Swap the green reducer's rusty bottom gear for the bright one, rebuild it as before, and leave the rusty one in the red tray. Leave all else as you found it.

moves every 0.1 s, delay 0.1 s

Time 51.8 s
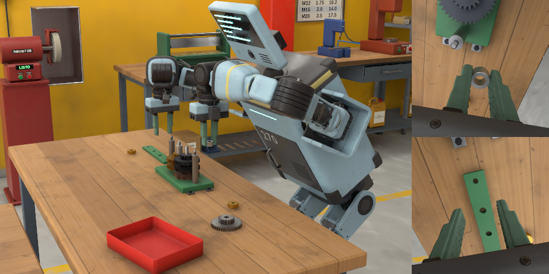C516 R461639740500600500410500457040e464598818 L501629670499600500591501543021e553582617

R515476460 L527532478
R516480459 L523536481
R517487457 L521538483
R517493455e504488455 L519537485e521518488
R517501456e506491458 L514534488
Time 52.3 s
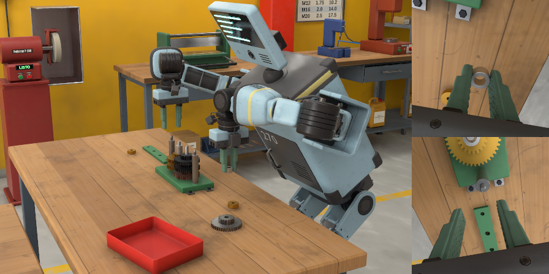C516 R469629719500600500410500457040e462589794 L514646660499600500591501542021e568593605

R515509460 L510530492
R510519471 L505526496
R506526482 L502521498
R502526492 L500514500
R501522498 L500508500
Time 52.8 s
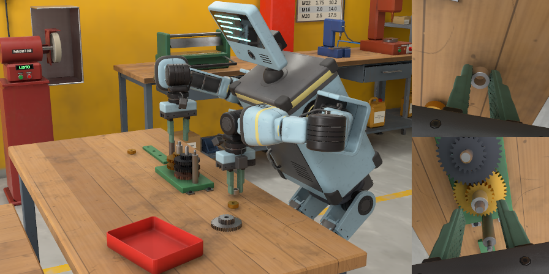C516 R475635701500600500410500457040e464590776 L518662656500600500591500542021e573601601

R500515501 L500504500
R500509500
R500504500
hold
hold
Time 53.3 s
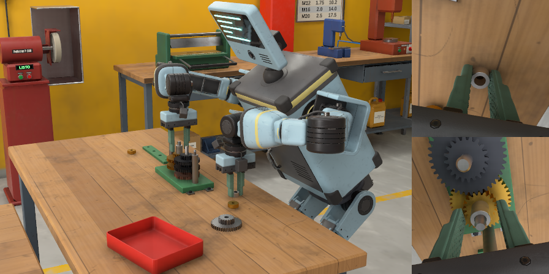C516 R476643700500600500410500457040e463594776 L518664656500600500591501543021e572602601

R500500500500500500460 L500500500500500500519
hold
hold
hold
L500499500
L500492500
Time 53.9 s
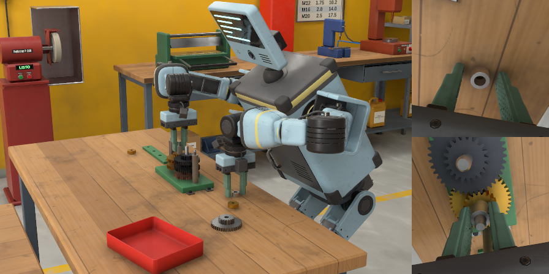C516 R476643700500600500410500457021e463594776 L518664656500600500591501543040e572602601

R500498500 L500482500
R500490500 L500471500
R500481500 L499462500e503482503
R500473500 L500456500e504478504
R501469500 L500454500e503479505
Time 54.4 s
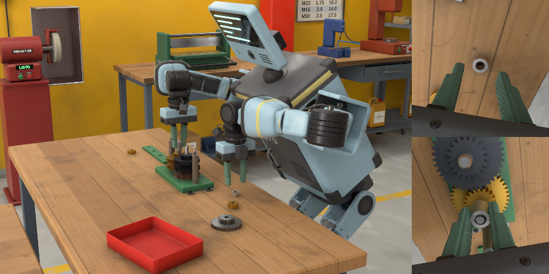C516 R476639700500600500410500457021e463592776 L518652656499600500591501543040e574597602

R501474500 L500457500e500482506
R500484500 L500463500e500485505
R499493500 L500474500e500489504
L500485500e501493502
L499493500
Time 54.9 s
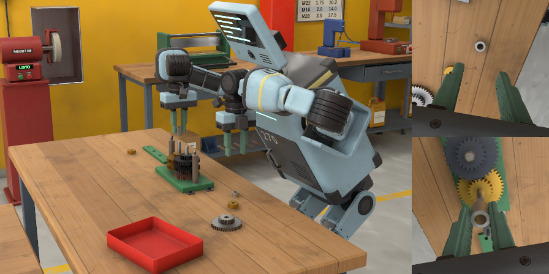C516 R476627700500600500410500457021e465586775 L518631656499600500590501543040e575588604

R500500500
L500500500
hold
R499500501 L499500501500500500518
R494499506 L493500506
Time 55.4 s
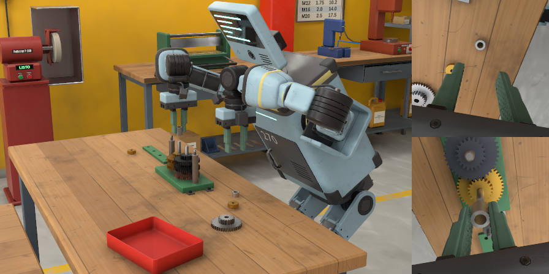C516 R476627700500600500410500457021e465586776 L518629656500600500591501542040e575587605

R487499513 L485499512
R478499523 L475498520
R471500530 L467497527
R467502534e494505534 L463497531e460489524
R466506535e496506534 L462498531e460489528
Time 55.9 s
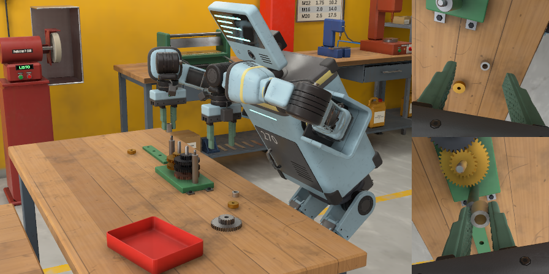C516 R465627711500600500410500457021e463588785 L506628666500600500591500542058e562584610

R467512533 L462497531e462492530
R469519532 L463498531e464495531
R470524530 L464504530
R471526529 L468513526
R471527529 L478523517
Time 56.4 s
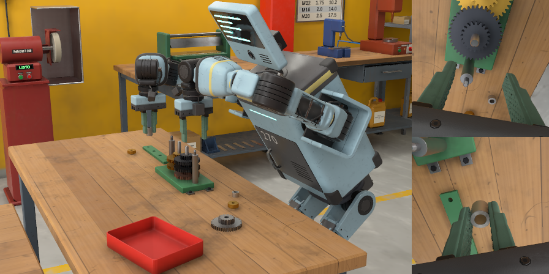C516 R448637729500600500410500457021e461594803 L486628683500600500591500542058e542580627

R471527529 L489528509
R473527528 L497527503
R475527525 L500522501
R480528520 L500515500
R485528514e502509511 L500509500500500500460
